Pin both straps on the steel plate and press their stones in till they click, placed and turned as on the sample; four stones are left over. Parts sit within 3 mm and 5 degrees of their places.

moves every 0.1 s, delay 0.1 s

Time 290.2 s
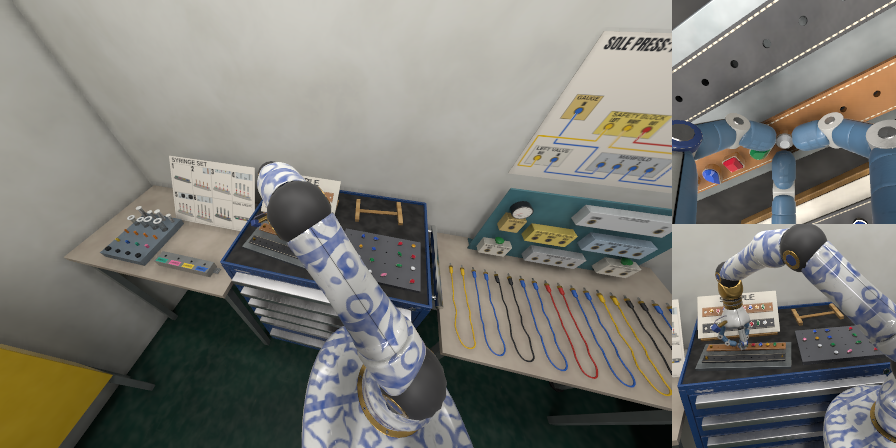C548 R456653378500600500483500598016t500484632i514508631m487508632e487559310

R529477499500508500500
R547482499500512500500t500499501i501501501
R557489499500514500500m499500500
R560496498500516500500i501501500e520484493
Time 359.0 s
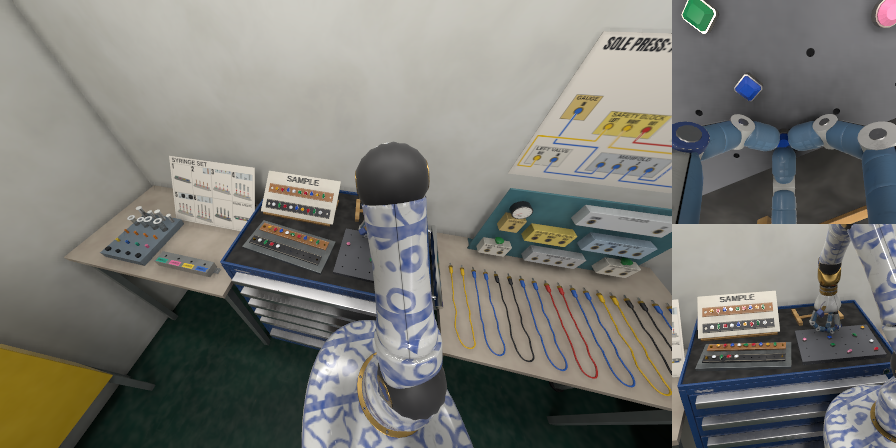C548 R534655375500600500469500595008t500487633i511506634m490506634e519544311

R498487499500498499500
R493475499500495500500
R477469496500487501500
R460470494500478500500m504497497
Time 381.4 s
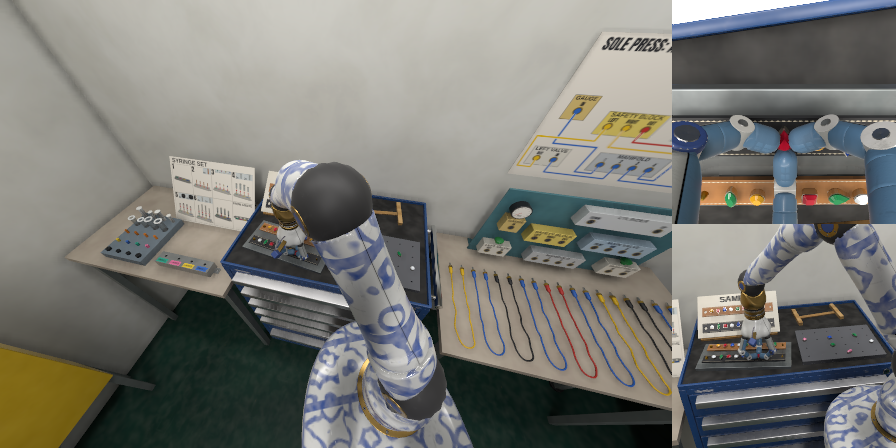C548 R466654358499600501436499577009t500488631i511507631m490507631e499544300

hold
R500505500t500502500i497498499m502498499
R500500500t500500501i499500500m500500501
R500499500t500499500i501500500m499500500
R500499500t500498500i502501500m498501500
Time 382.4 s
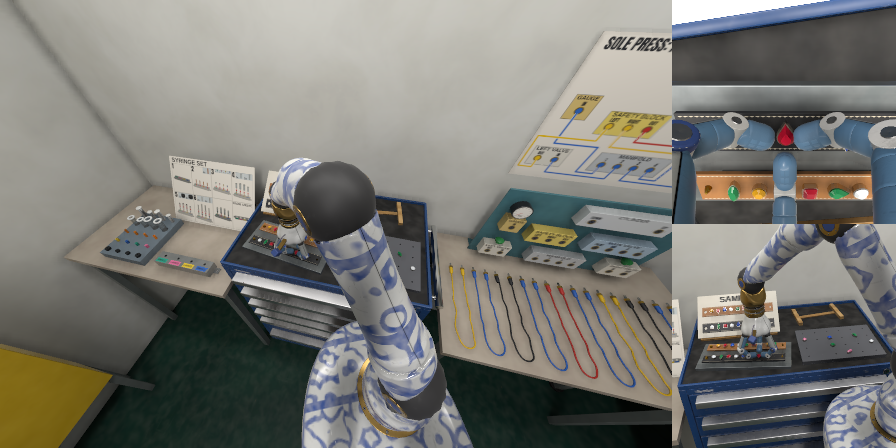C548 R468651357500600500436500577019t500483632i515509631m486509632e501543298

R550483500500513500500
R560491499500516500500
R563497499499518500500
R563500500499520499500
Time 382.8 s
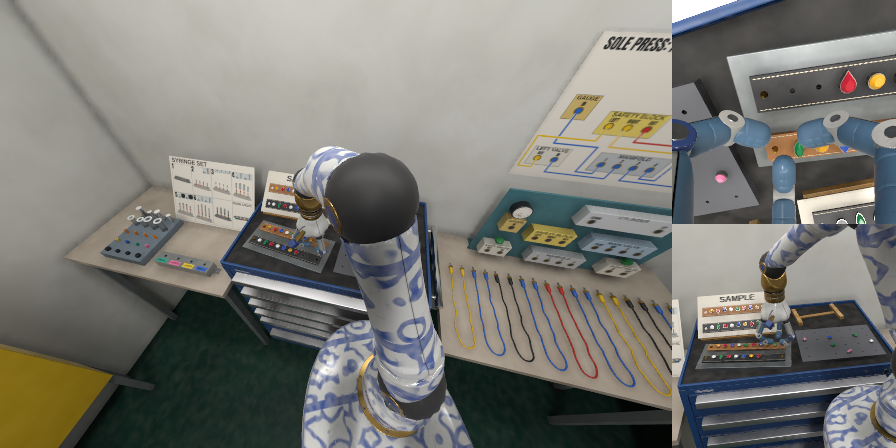C548 R486644357499600501451499587023t500481632i517510632m483510632e511537293

R564501500499520499500
R564500499500520499500
R564500499500520499500
R564500500500520499500
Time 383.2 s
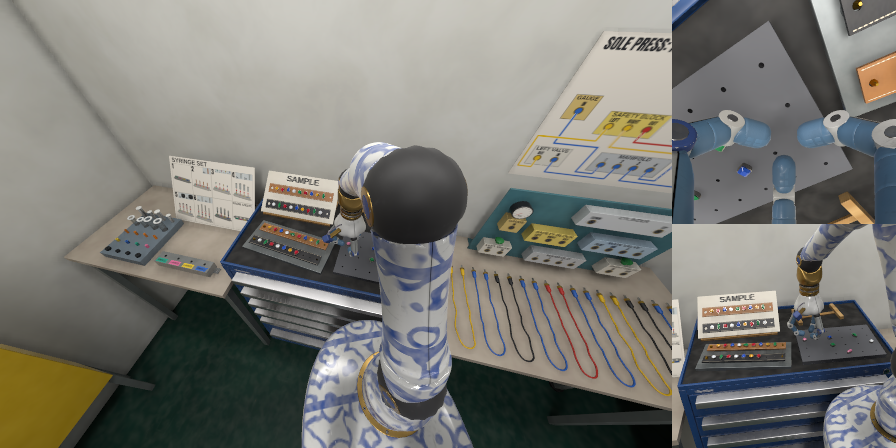C548 R513644357499600500478500597023t500481632i517510632m483510632e520534291

R563500500500519499500
R561502499500517499500e507502509
R555505499499514499500
R541510500500510499500
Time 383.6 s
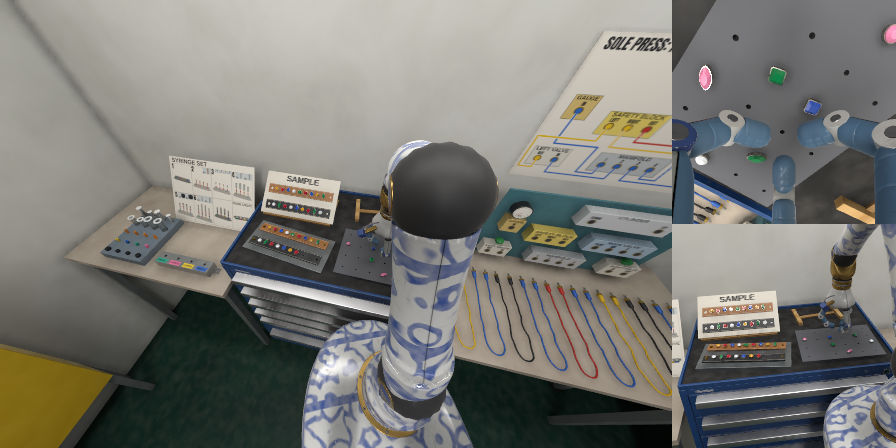C548 R540644358499600500505500600023t500481632i517510632m483510632e526534293

R528514501500506499500
R514510500
R504503500500501499500
hold
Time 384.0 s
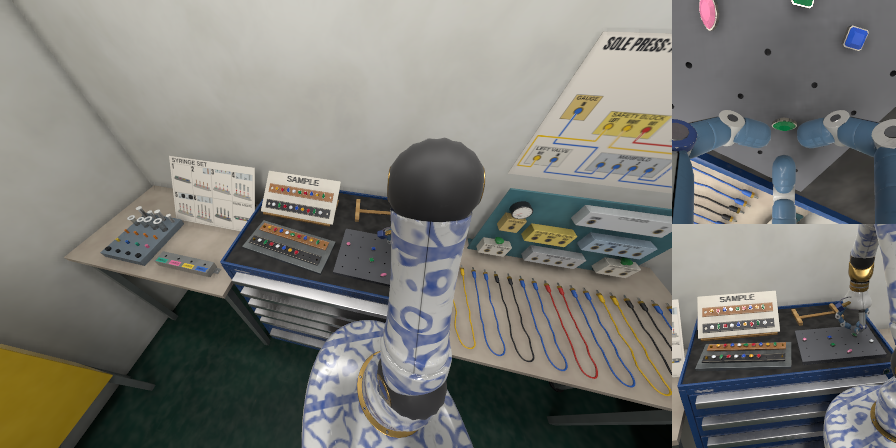C548 R553649358500600500516500599023t500481632i517510632m483510632e527536299

hold
hold
hold
R499500500
R499500501
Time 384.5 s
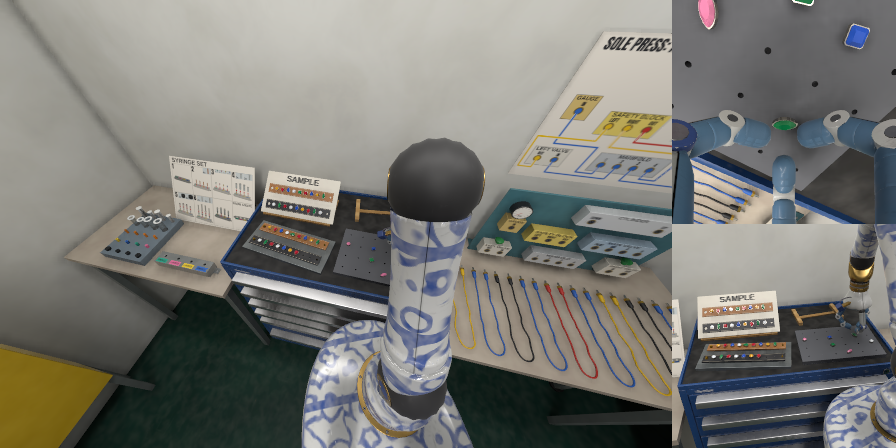C548 R553648358500600500516500599023t500481632i517510632m483510632e527536299

hold
hold
hold
R500508500500499500500
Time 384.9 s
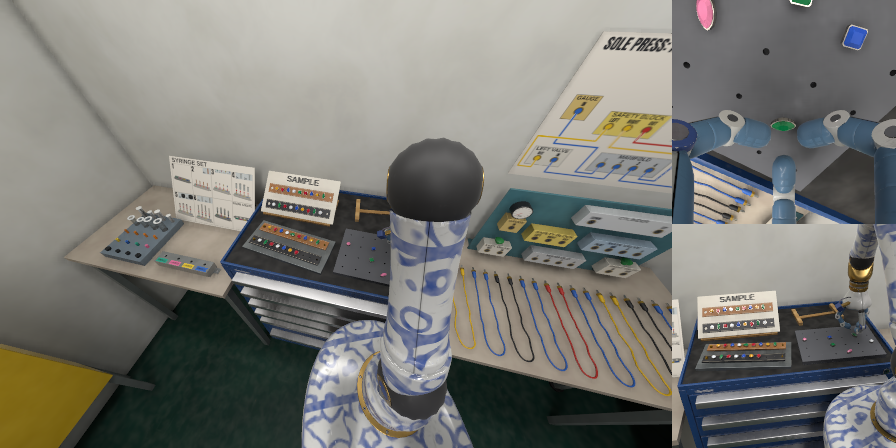C548 R552648358500600500516500599023t500481632i517510632m483510632e527536299

R501515500500498500500
R501517500
R500514499
R500508499
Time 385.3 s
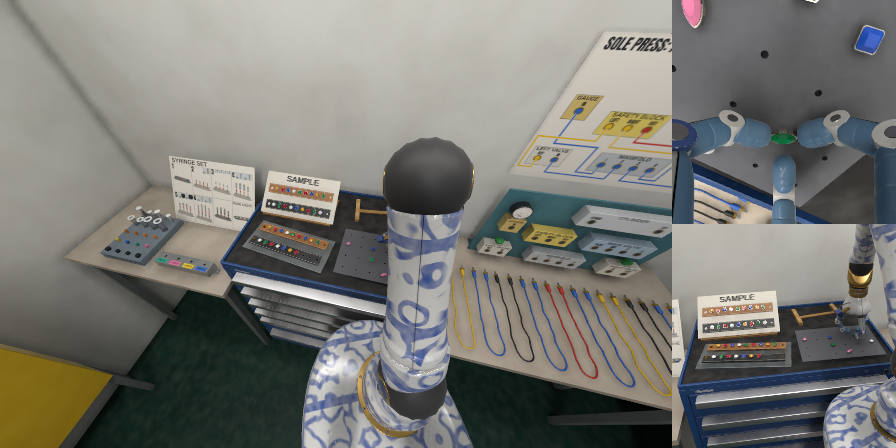C548 R553654358500600500514500599023t500481632i517510632m483510632e526538302

hold
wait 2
Rt500505500i496498500m504498500
hold
Rt500505500i496498500m504498500
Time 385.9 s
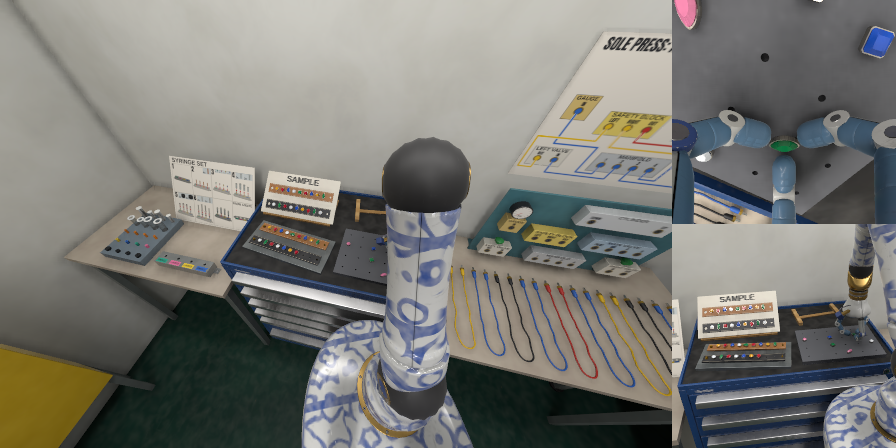C548 R552655358500600500514500599022t500481632i517509632m483510632e526538303

Rt500504500i496498500m504497500
Rt500504500i496498500m504497500
Rt500504500i496498500m504497500
Rt500499500i499500500m501500500
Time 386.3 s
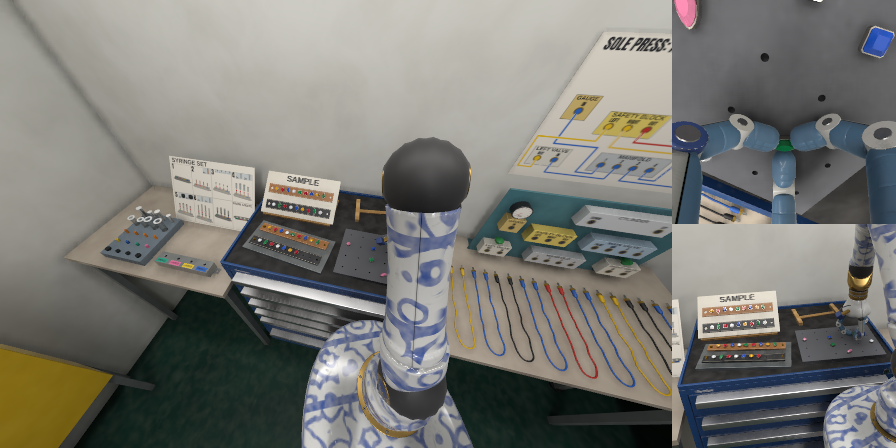C548 R552655358500600500514500599011t500487633i512507633m488507633e526538303

Rt500501498i497498497m503498497
Rt500503497i495497496m505497496
hold
R499493500i495498497
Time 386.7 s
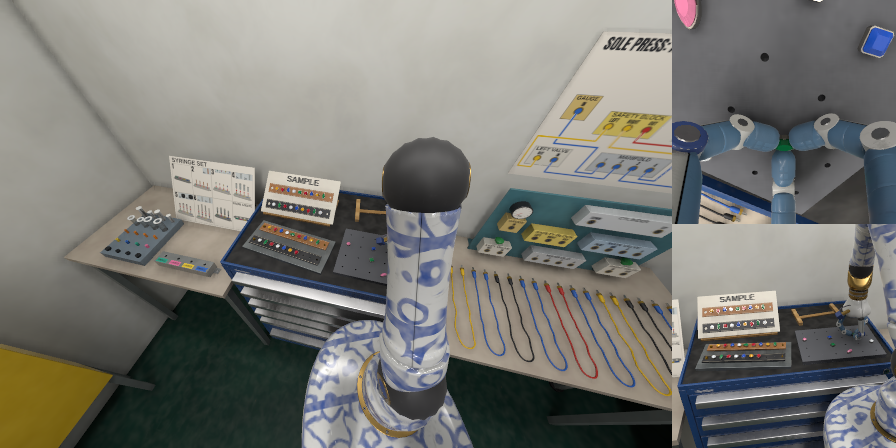C548 R552655358500600500514500599010t500487633i512506633m488506632e526538303

R497481500500501500500t500503498
R485471500500505500500
R467468499500509500500
R451475499500513500500
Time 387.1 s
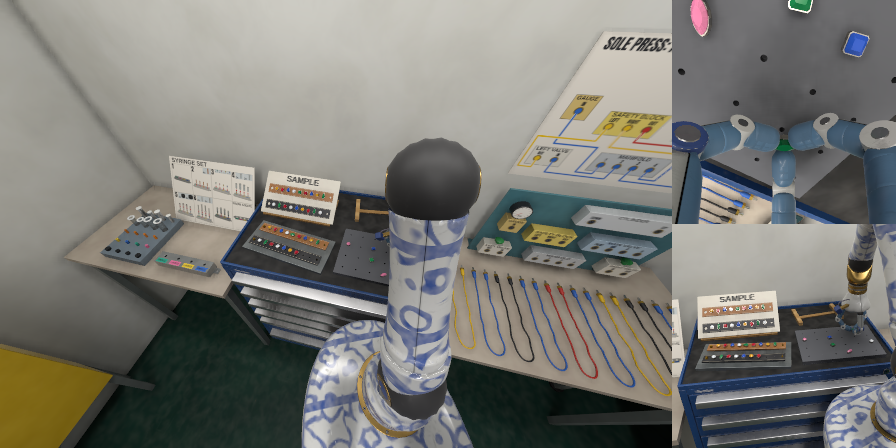C548 R548647358500600500519500598010t500487632i512506633m489506632e526535295

R441488499500515500500
R438497499499516501500
R437500499499517501500
R436500499500518501500
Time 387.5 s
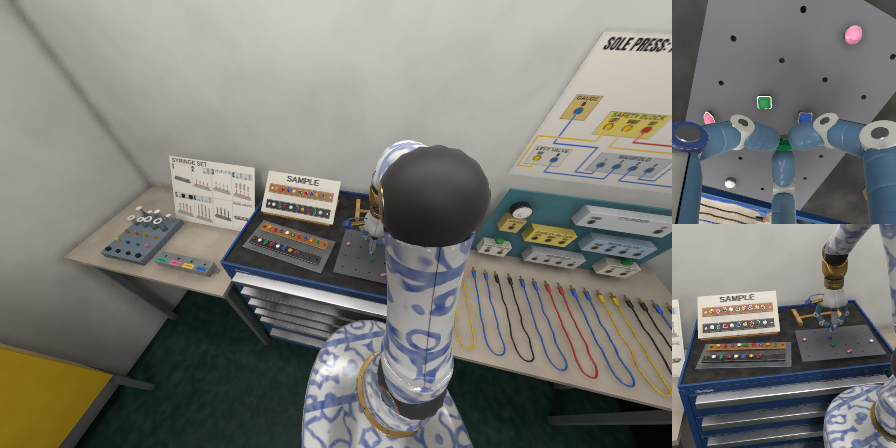C548 R527642357501600500537500593010t500487633i512506633m489506632e522533290

R436500499500518501500
R437500498500518501500
R438500499500517501500
R438502499500516501500e470510501
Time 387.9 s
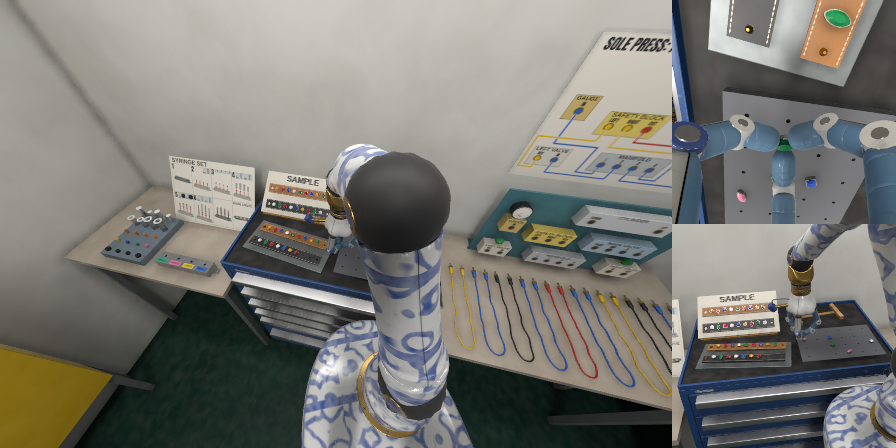C548 R497642356501600500563500578010t500487633i512506633m489506632e511536289

R442506499500514501500i494500496m504498498
R453511499501510501500
R470516499501506501500
R485515500500503501500
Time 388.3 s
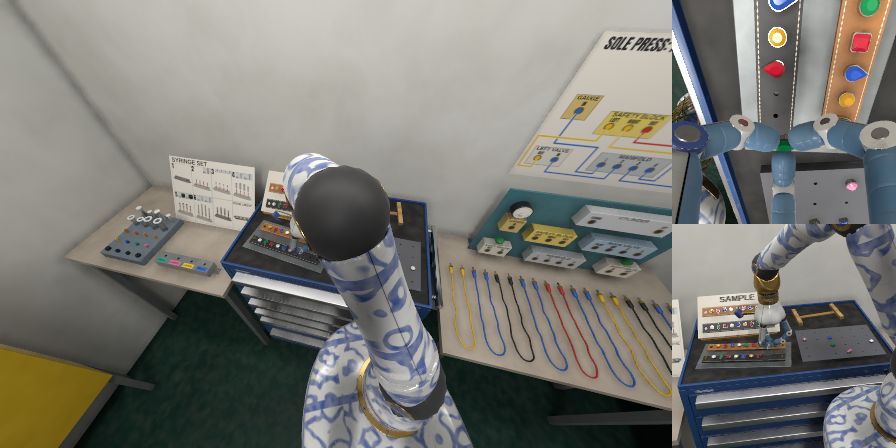C548 R476644355500600500575500566010t500487632i511506632m488506633e501539290

R494508500
hold
hold
hold
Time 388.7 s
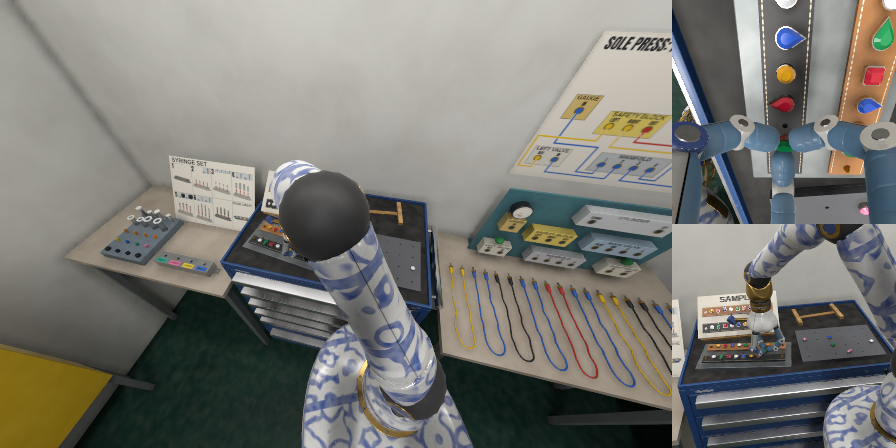C548 R472648355500600500577500564010t500488632i511507632m488506633e498541292

hold
R500504501500499500500i496498497
R499508501500497500500
R499510501
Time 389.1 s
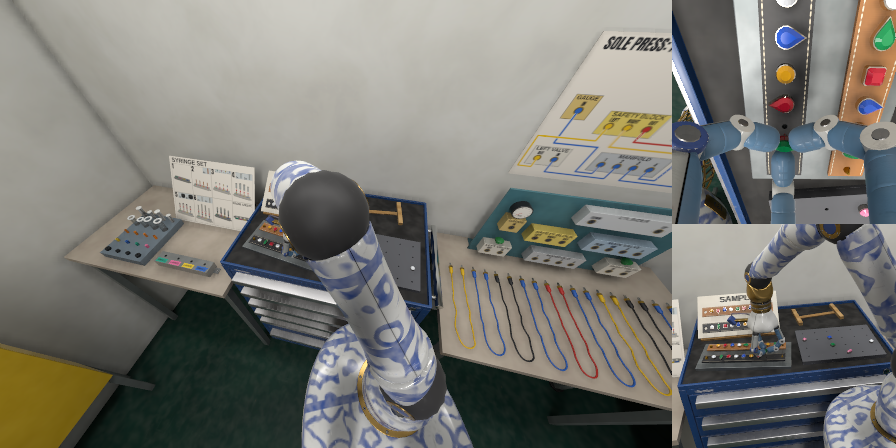C548 R472649355500600500576500565010t500488632i511507632m488506633e498542292

R500508500
R501505500
hold
R500500500
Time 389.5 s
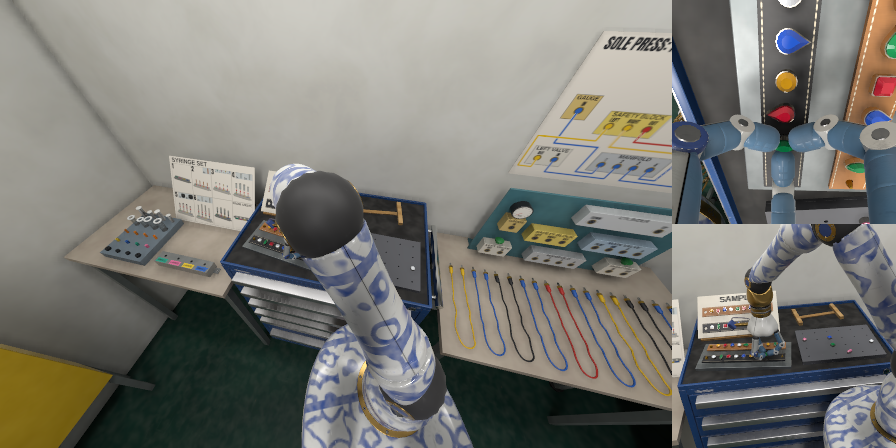C548 R472652355500600500575500566010t500488632i511506632m488506633e496543293

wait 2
R500501500
R500503500
R500503500
hold
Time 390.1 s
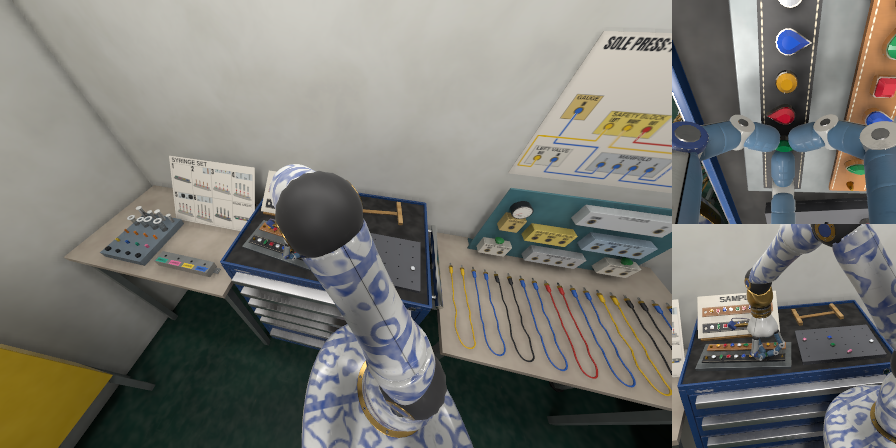C548 R471653355500600500575500566010t500488632i511506632m488506633e496543294

hold
Ri497499498m504498497
Rt500501499i499500499m501499499
Rt500499500i501500500m499500500
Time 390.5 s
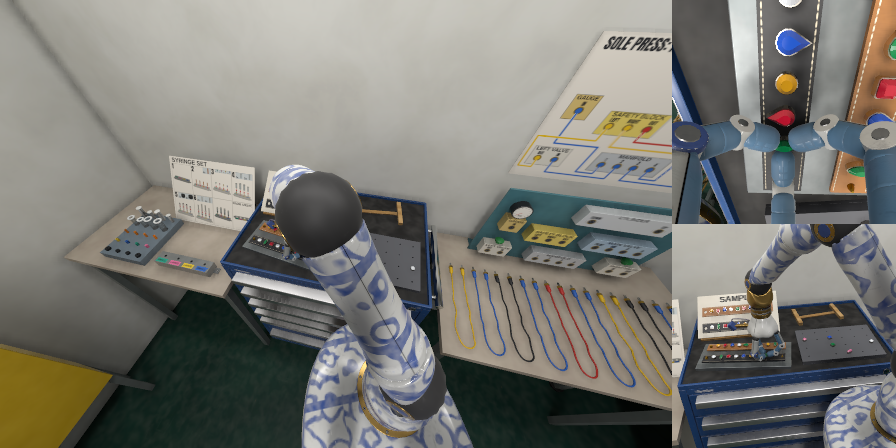C548 R471653355500600500575500566010t500488632i511506632m488506633e496543294

Rt500498500i501501500m499501500
Rt500497500i502501500m498501500
Rt500497500i503502500m497502500
Rt500497500i503502500m497502500
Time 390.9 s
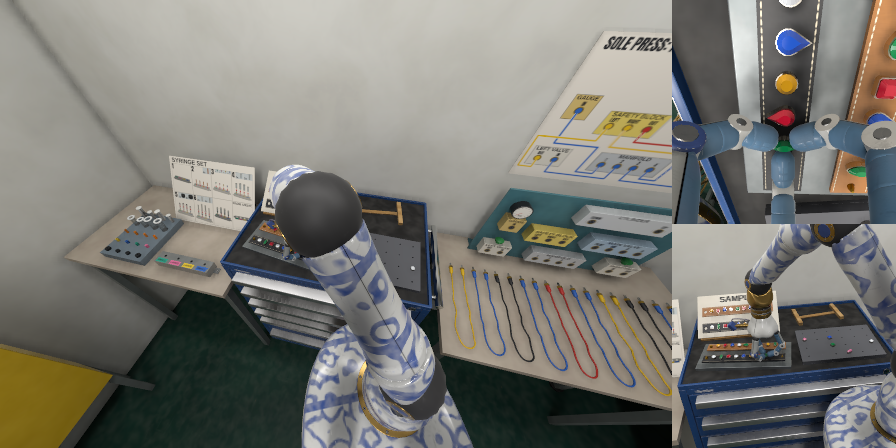C548 R471653355500600500575500566013t500486632i512507632m487507633e496543294

Rt500497500
Rm499501500
R501497500
R502495500
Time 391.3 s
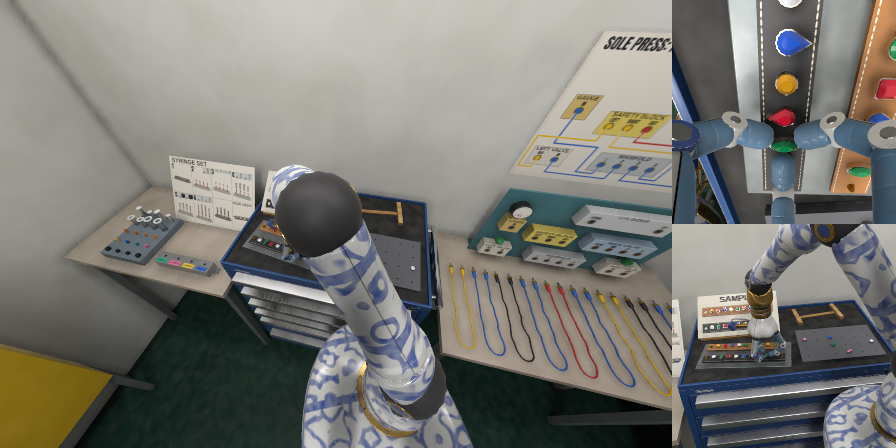C548 R471653355500600500575500566019t500482632i515509632m484509633e496543294

R502493500
R501493499
hold
hold
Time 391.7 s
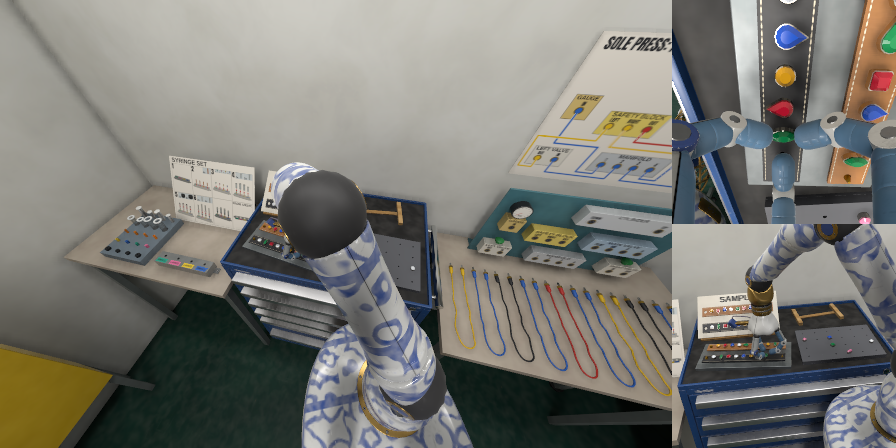C548 R472651355500600500575500566020t500482632i515509632m484509633e497542293

hold
Rt500503500i498499500m503499500
Rt500505500i496498500m505498500
hold
Rt500504500i496498500m504497500
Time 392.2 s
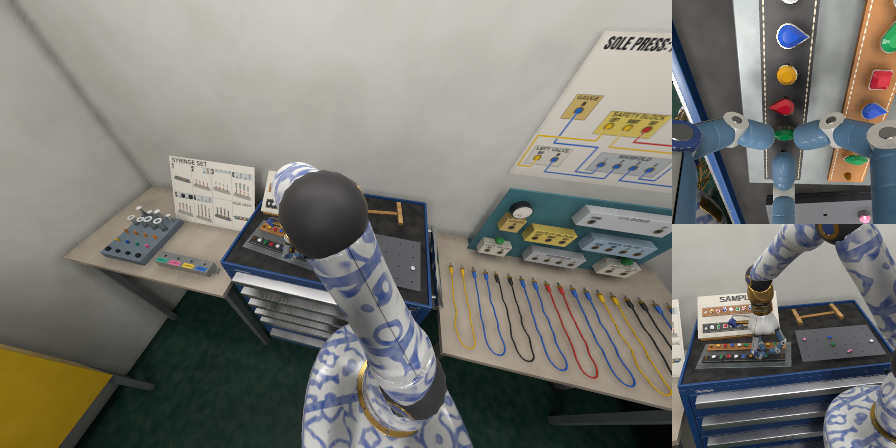C548 R472650355500600500575500566016t500484632i514508632m486508633e497542293

Rt500504500i496497500m504497500
Rt500504500i496497500m504497500
Rt500504500i496497500m505498500
Rt500504500i496498500m505498499
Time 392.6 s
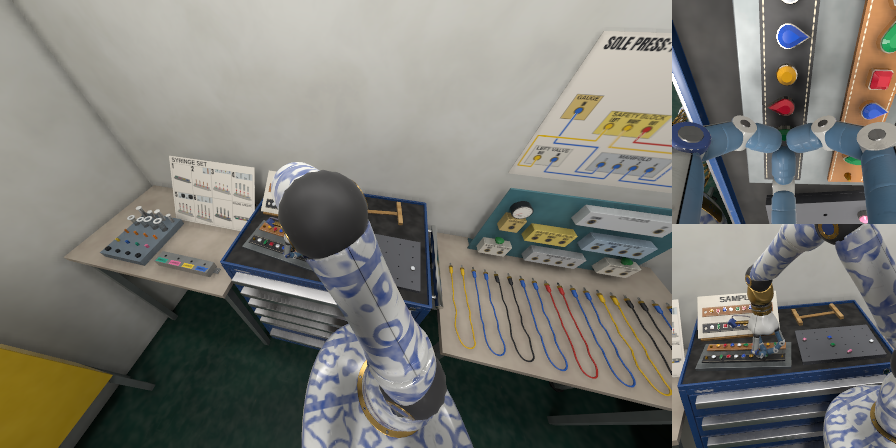C548 R472650355500600500575500566003t500490632i508505632m492505633e498542293

Rt500504500i496498500m504498499
R501502500t500501500i499499499m501499499
R501505500t500502498i496498497m504497497
R500507500t500503498m505497497
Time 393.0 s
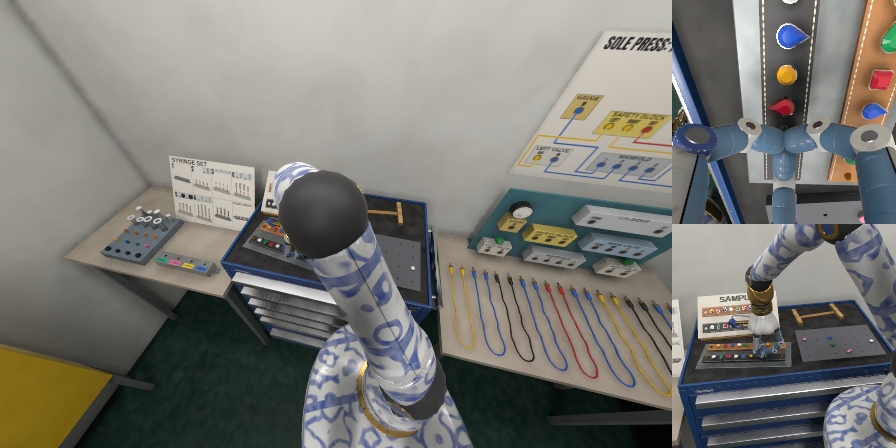C548 R472651355500600500575500566000t500492633i507504634m493504634e497542293

R500508501
R500510501t500504498i494497497m506496496
R499510501
R499510501
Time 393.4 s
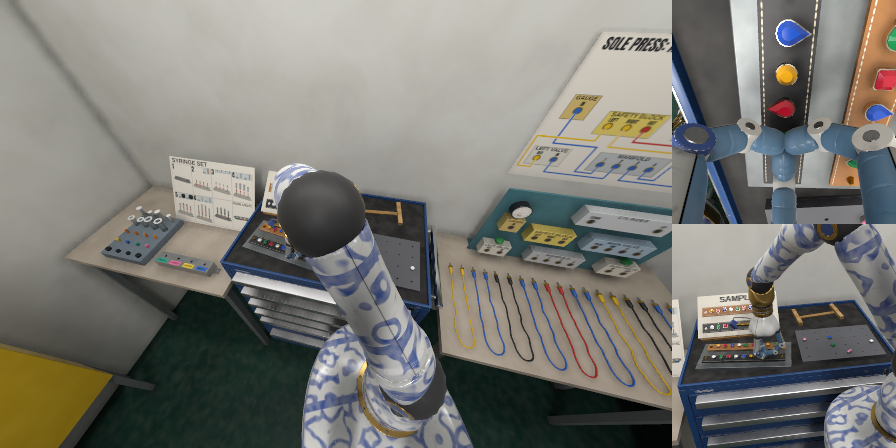C548 R472652355499600500575500566000t500492632i507504632m493504632e497543294

R499509501500499499500
hold
hold
R499503501m506497498
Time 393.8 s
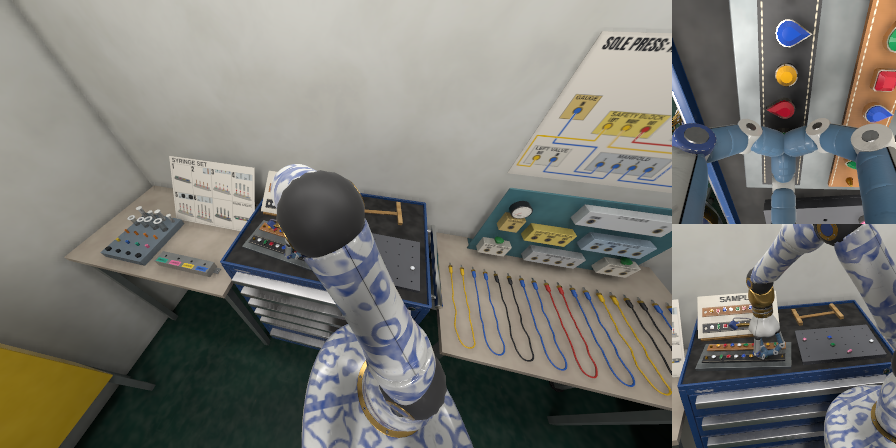C548 R472652356500600501574500567000t500493631i506504631m493504632e496543294

R500497500t500499501i499499500m503499499
R503488500t500493501i505503501m496503500
R510479499t500489501i510506500m491505500
R527479496500498500500m491505500
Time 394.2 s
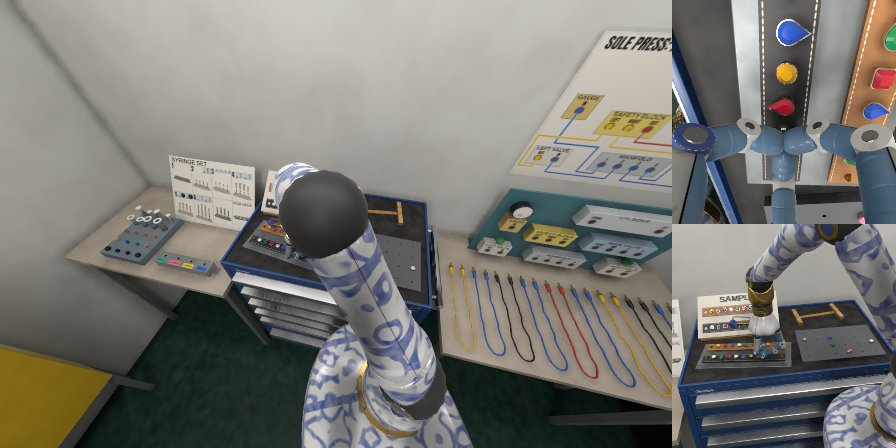C548 R473650355500600500574500567001t500491632i507504632m493504632e498541292

R544485494500497500500t500494501
R555493493499497500500
R557498493499496500500t500499500
R558500492500495499500
